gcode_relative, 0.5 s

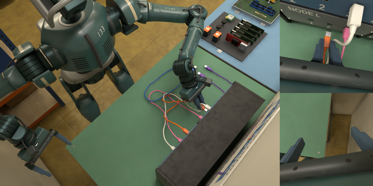R 372 -329 1032, 47 22 -85, 44 -90 0, 110. L 515 250 920, 57 8 -82, 14 -99 0, 13. Base. Camera 737 -155 1807, -43 23 -87, 60 79 -9

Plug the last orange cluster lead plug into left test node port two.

T2 G91 G1 X14.5 Y3.2 Z1.6 A0.0 B0.7 C0.0 S0.0
